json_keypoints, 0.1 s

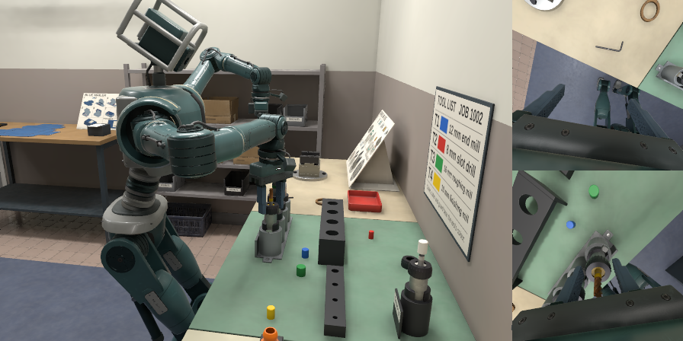R 350 -255 133, 0 0 -100, -77 -64 0, 51. L 341 240 231, 0 0 -100, 0 -100 0, 110. Base. Camera 286 -1251 512, 2 96 -27, 100 -3 0
{"right": {"points": [350.6, -255.2, 253.1, 377.8, -232.3, 133.1, 322.9, -277.6, 133.1]}, "left": {"points": [340.9, 239.5, 350.8, 341.1, 174.5, 230.8, 340.9, 304.5, 230.8]}, "base": [0.0, 0.0, 0.000]}

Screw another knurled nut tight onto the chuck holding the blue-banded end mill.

{"right": {"points": [350.6, -255.2, 263.6, 377.7, -232.3, 143.6, 322.9, -277.6, 143.6]}, "left": {"points": [340.9, 239.4, 350.8, 341.0, 174.5, 230.8, 340.9, 304.5, 230.8]}, "base": [-0.3, -0.1, 0.000]}
